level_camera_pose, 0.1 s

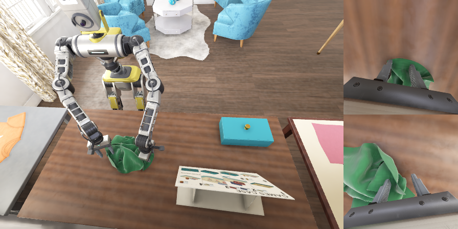R -428 843 324, 8 96 -25, -96 1 -29, 56. L -178 880 317, 0 100 0, -31 0 -95, 45. Base. Camera 1674, -5 82 57, 100 6 0
R393711331508596475404501471056 L456720329500600500469500405045 B500500500

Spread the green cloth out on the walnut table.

R393711331508596475404501471024 L455721330500600500469500405040
